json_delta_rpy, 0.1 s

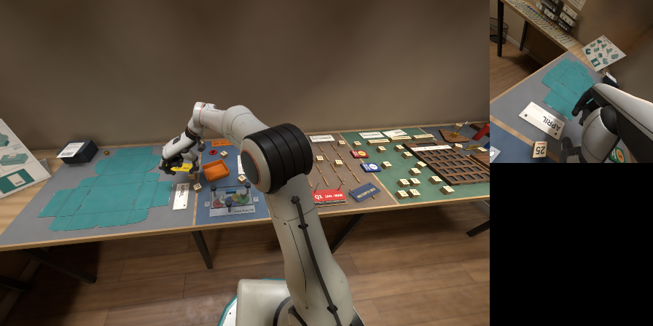R 553 449 851, -1 0 -100, -15 99 0, 34, tips 22 28 162, 22 105 163, 9 61 105, -14 57 94, -31 55 85. Base. Camera 24 161 1433, 72 2 -69, 3 -100 0

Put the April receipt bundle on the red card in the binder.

{"arm": {"position": {"x": -8.9, "y": 0.6, "z": -4.4}}}
